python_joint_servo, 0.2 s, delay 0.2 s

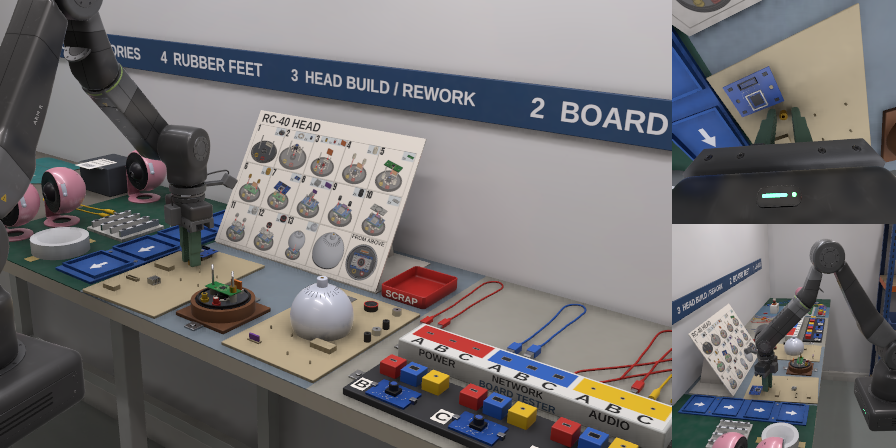R joints -2 44 92 0 44 28, 542 -51 21, 0 0 -100, -44 -90 0, 22. Torso joints 435. Base. Camera -630 -959 596, 84 43 -33, 45 -89 1
arm.servo_j([-0.030, 0.772, 1.600, -0.002, 0.769, 0.484])
arm.gripper.move(0.022)
torso.move(0.435)
base.move(0.000, 0.000, 0.000)

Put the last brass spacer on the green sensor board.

arm.servo_j([-0.030, 0.773, 1.599, -0.002, 0.768, 0.484])
arm.gripper.move(0.008)
